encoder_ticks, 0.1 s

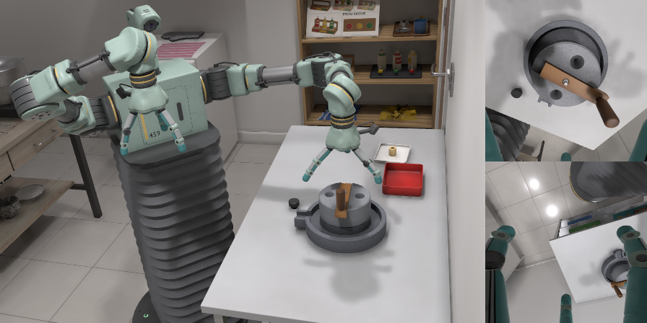R joints 124 26 -87 91 -108 134 111, 439 -108 394, 0 0 -100, 0 100 0, 142, tips 0 -82 147, 71 41 147, -71 41 147. L joints 100 50 -92 82 -125 119 12, 549 356 190, 0 0 -100, 94 35 0, 142, tips 0 109 127, 95 -55 129, -95 -55 129. Torso joints 372. Base. Camera 1614 -349 953, -82 32 -48, 42 90 -11
3464,2342,1053,3082,822,3576,3307,142,0,-82,147,71,41,147,-71,41,147,3191,2617,1004,2979,628,3406,2181,142,0,109,127,95,-55,129,-95,-55,129,372,0,0,2048

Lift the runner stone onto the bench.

3464,2342,1053,3082,822,3576,3307,142,0,-82,147,71,41,147,-71,41,147,3120,2628,1021,3000,624,3341,2225,142,0,110,127,95,-55,130,-95,-55,129,372,0,0,2048
